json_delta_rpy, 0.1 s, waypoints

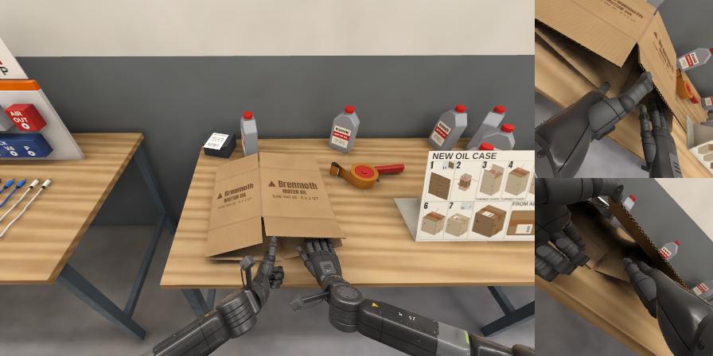R 424 -139 766, 32 3 -95, 94 9 32, 31, tips 56 104 74, 27 144 96, 4 155 100, -18 145 98, -39 122 87. L 401 -72 819, 30 -91 -28, -76 -40 51, 14, tips 100 -66 62, 19 -149 89, 5 -40 64, -10 -37 59, -21 -38 54. Base. Head 0 43. Camera 75 -1 1482, 72 0 -69, 0 -100 0

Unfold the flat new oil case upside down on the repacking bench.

{"right": {"position": {"x": -48.8, "y": -4.8, "z": 5.3}, "rotation": {"roll": 0.1, "pitch": 0.7, "yaw": -0.1}, "grip": 0.31, "index": {"index_x": 0.0, "index_y": -0.5, "index_z": 0.7}, "middle": {"middle_x": 0.2, "middle_y": -0.9, "middle_z": 0.3}, "ring": {"ring_x": -0.2, "ring_y": 0.4, "ring_z": -0.4}, "little": {"little_x": -1.4, "little_y": -0.1, "little_z": -0.9}}, "left": {"position": {"x": -42.1, "y": 26.6, "z": 16.4}, "rotation": {"roll": -0.1, "pitch": 1.5, "yaw": 1.0}, "grip": 0.24, "thumb": {"thumb_x": 5.6, "thumb_y": 8.1, "thumb_z": -5.3}, "index": {"index_x": 4.6, "index_y": -1.3, "index_z": -3.3}, "middle": {"middle_x": 0.0, "middle_y": -0.2, "middle_z": 0.4}, "ring": {"ring_x": -0.1, "ring_y": 0.6, "ring_z": 0.8}, "little": {"little_x": 0.0, "little_y": 0.0, "little_z": 0.8}}, "base": {"forward": 0.0, "left": -0.1, "turn_left": 0.0}, "head": {"pan": -0.2, "tilt": 0.0}}
